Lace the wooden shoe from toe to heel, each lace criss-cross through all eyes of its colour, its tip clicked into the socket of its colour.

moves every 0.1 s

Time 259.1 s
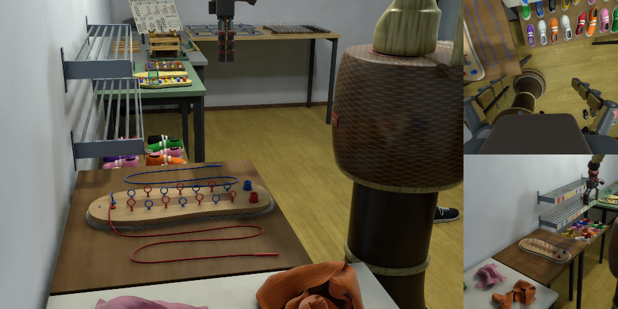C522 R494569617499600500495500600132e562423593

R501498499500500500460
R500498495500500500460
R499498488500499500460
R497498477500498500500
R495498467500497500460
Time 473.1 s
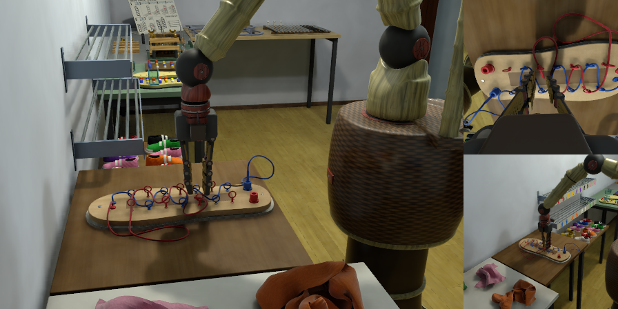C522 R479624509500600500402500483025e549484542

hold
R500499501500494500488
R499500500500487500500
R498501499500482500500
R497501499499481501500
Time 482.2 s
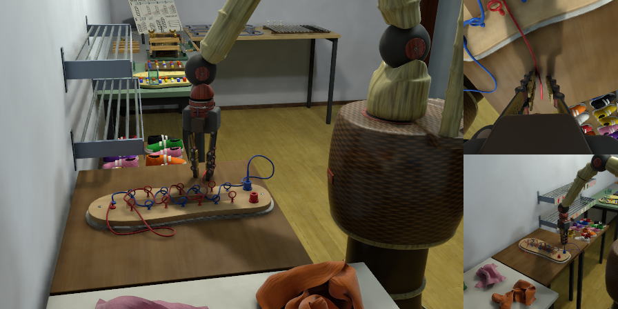C522 R480635554499600500402499520023e545484564

R502501501500500499478
hold
Re501506499
hold
hold
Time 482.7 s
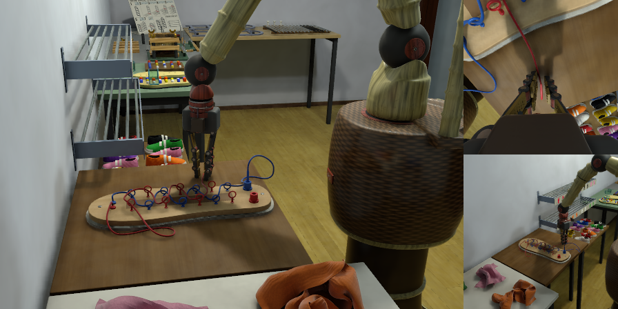C522 R480635554500600500402500520015e545485564

hold
hold
hold
hold
hold
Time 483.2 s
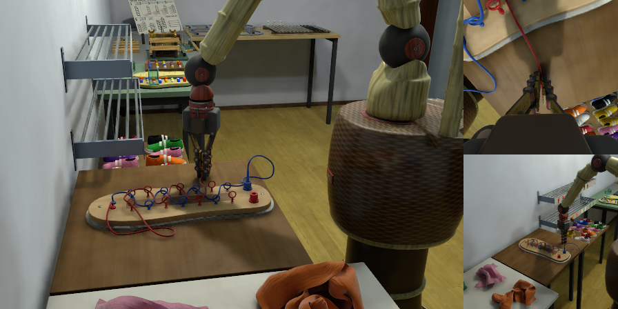C522 R480635554500600500402500520003e545485564

R501497500
R501491500
R500484501500501500500
R501481501500505500500
R502484500500510500500
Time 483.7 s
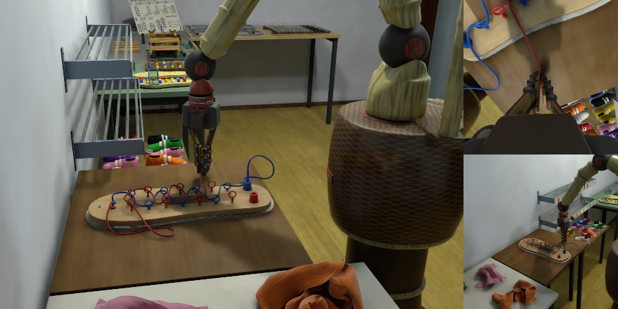C522 R480631554500600500403500523003e548482564

R502489498500519500500
R502493498500528500500
R502496497500538500500
R503496496500543500500
R503495496500546500500
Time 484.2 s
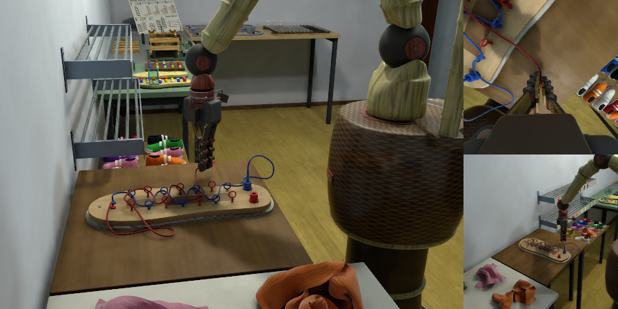C522 R481628553500600500427500568003e549480563

R503494496500546500500
R503494496500546500500
R503495496500546500500
R503495496500547500500
R503495496500547500500
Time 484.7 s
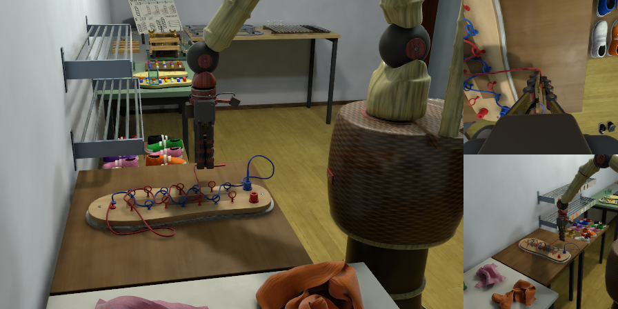C522 R482626550500600500498500600003e551479562

R503495496500547500500
R504496496500547500500
R504496494500547500500
R503496492500546500500
R503497487500546500500
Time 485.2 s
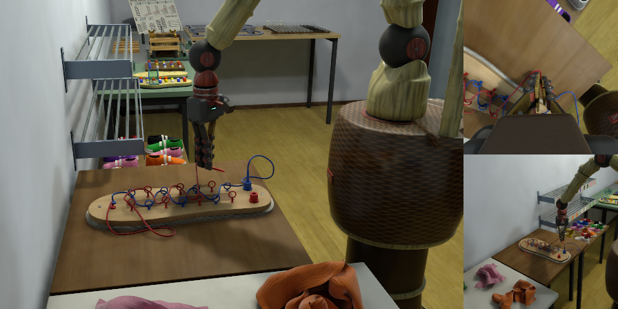C522 R483625547500600500571500571003e552477561

R503498482500544500500
R503499481500539500500
R502499483500532500500
R502499488500524500500
R502499492500516500500
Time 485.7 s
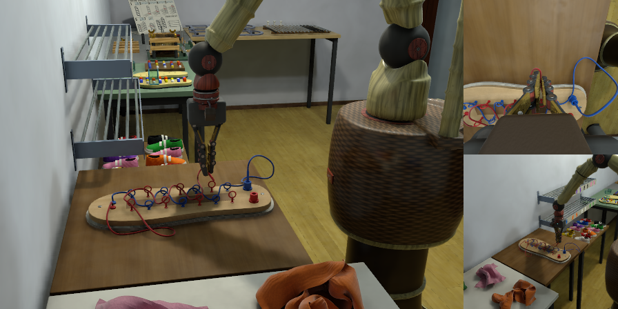C522 R484625538500600500599500516003e552478556

R501498497499508500500
hold
hold
hold
hold
R502500496500501500500
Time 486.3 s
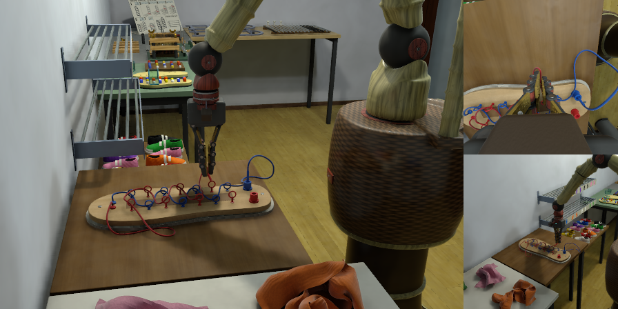C522 R484625537500600500600500509003e552478556

R502500492500502500500
R503500488
R503499486
R504500486
R504499486
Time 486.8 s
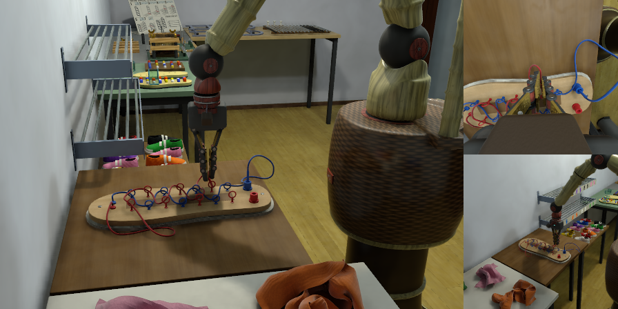C522 R485625531500600500600500507003e552479553

R504499487
R503499490
R503499494
hold
hold
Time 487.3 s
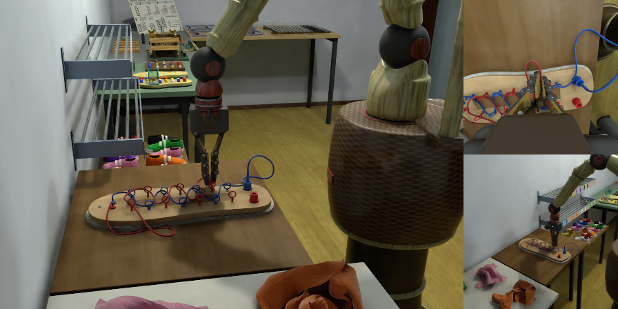C522 R486626526500600500600500507003e552479551

hold
R500498502500500500522
Re502506499
R501498501
hold
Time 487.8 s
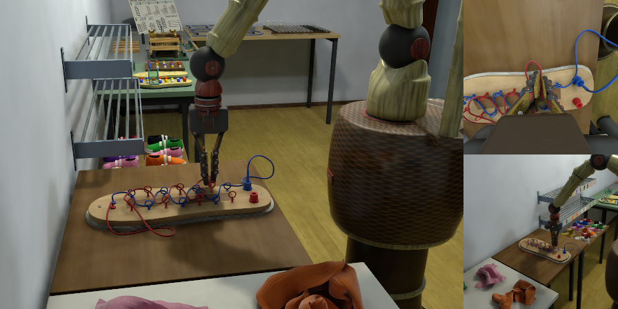C522 R486626527500600500600500507007e553479551

hold
hold
hold
hold
R501497500500498501500
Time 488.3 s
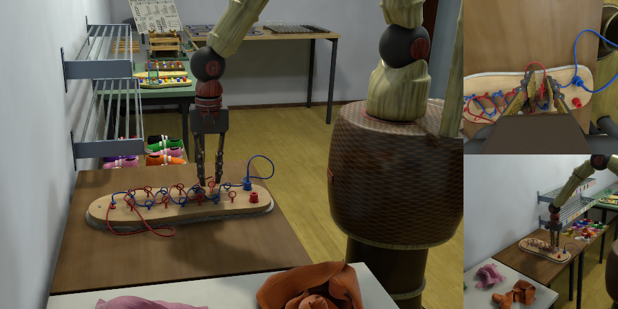C522 R486626527500600500600500507025e553479551

R501495499500494501500
R502494496500492500500
R503494493500493500500
R504496485500496500500
R505498477
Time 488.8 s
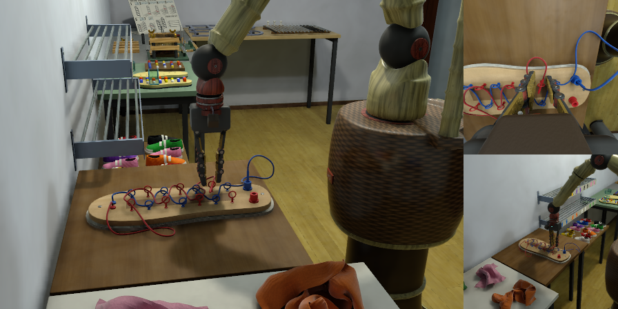C522 R487624523500600500599500517025e554479550

R506499474
R505499479
R504498488
R502498496
hold
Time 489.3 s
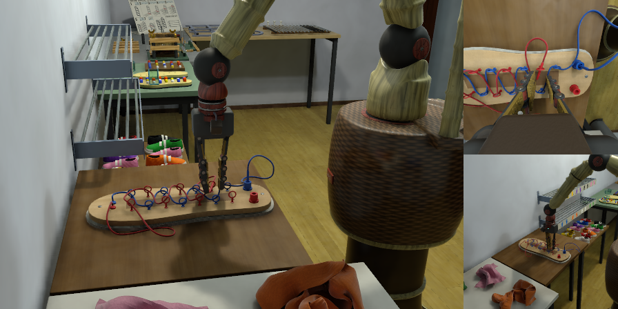C522 R488624514500600500598500517025e555479545

hold
hold
hold
hold
R500499500500507500488
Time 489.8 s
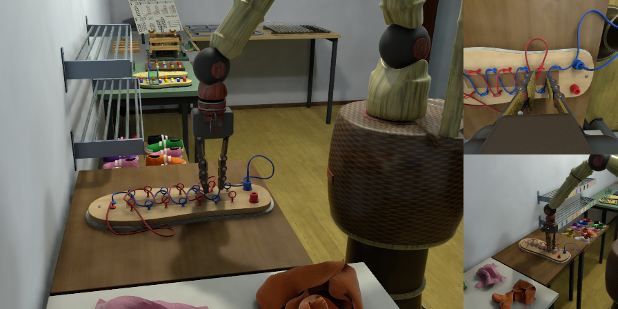C522 R488624514500600500598500517025e554480545

R498499500500514500500
R497500499500521500500
R496501499500524500500
R497502500500519500500
R498504500500512500500
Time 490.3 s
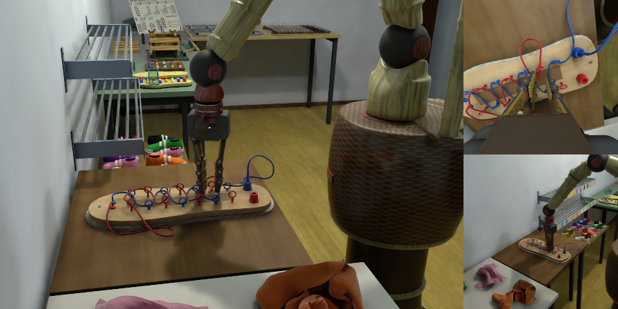C522 R486625513500600500599500486018e553481544

R500507501
R501509501
R501506501
hold
hold
